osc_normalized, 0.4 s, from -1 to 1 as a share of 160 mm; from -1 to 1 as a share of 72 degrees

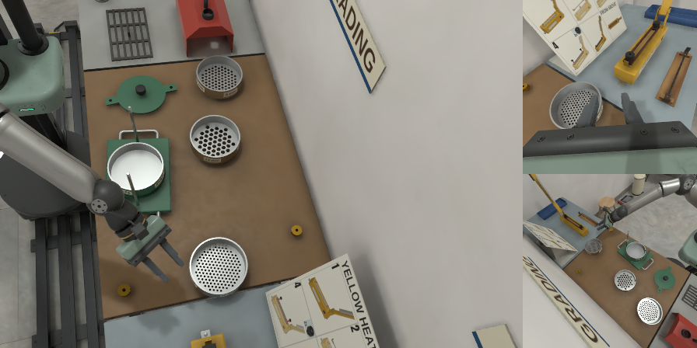R 736 461 161, 64 49 -59, 61 -79 0, 37. Base. Camera 1002 479 1149, -42 22 -88, 23 96 13

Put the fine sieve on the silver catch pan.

[0.103, 0.281, -0.380, 0.000, 0.000, 0.027, 0.32, 0.000, 0.000, 0.000]
